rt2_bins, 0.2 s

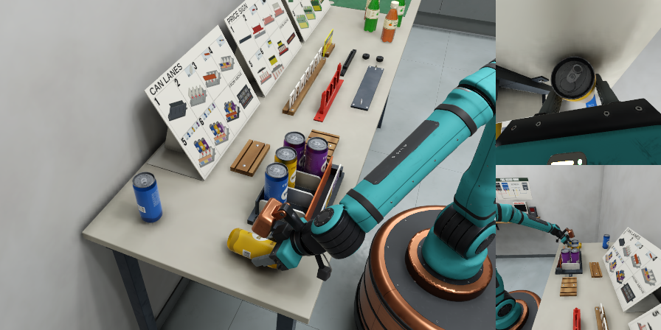R 671 235 30, 63 -32 -71, 44 90 -1, 57. Camera 695 858 861, 2 -74 -67, -100 -2 -1

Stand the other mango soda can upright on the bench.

0 128 128 143 129 128 127 147
